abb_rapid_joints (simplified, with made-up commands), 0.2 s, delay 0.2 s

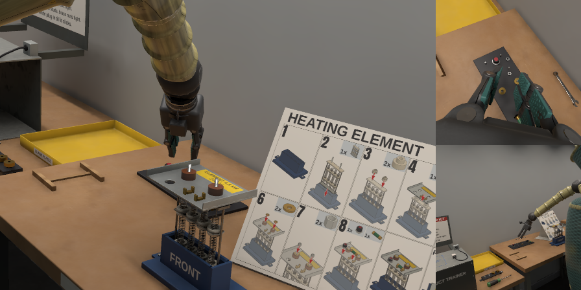R joints 118 19 42 92 122 22 -1, 880 31 109, 34 44 -83, 78 -62 0, 35. Torso joints 595. Camera 169 -1254 646, 49 80 -34, 86 -50 9
MoveAbsJ [118.4,19.1,42.1,92.1,122.0,21.7,-0.6], v10, fine, tool0;
g_MoveTo 35.2;
Set_torso [595.1];

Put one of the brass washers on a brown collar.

MoveAbsJ [115.9,17.9,40.2,91.8,119.7,18.2,1.0], v150, fine, tool0;
g_MoveTo 25.3;
